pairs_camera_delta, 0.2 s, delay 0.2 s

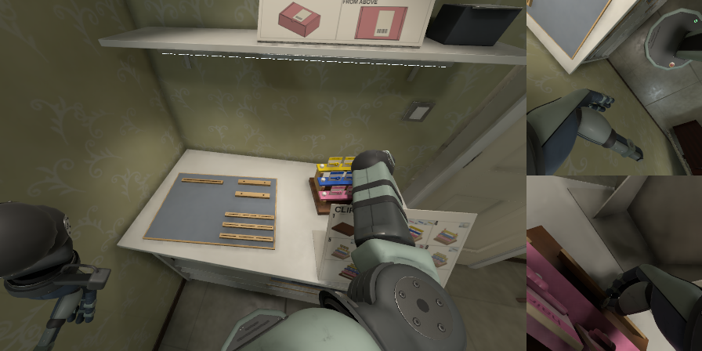R 403 144 781, -2 49 87, 1 87 -49, 0, tips 12 27 106, 18 39 100, 5 39 99, -8 34 55. L -317 258 281, -9 98 -16, 27 -13 -95, 81, tips 13 10 103, 18 -89 104, 3 -90 105, -11 -90 102. Base. Head -26 47. Camera 719, 0 -68 -73

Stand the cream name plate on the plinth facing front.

R: position x=+0 y=+0 z=+0 grip=+10 thumb thumb_x=+0 thumb_y=-7 thumb_z=-2 index index_x=+1 index_y=+4 index_z=+2 middle middle_x=+0 middle_y=+6 middle_z=+4 ring ring_x=+0 ring_y=+0 ring_z=-1 | L: position x=+0 y=+0 z=+0 | base forward=+0 left=+0 turn_left=+0.0
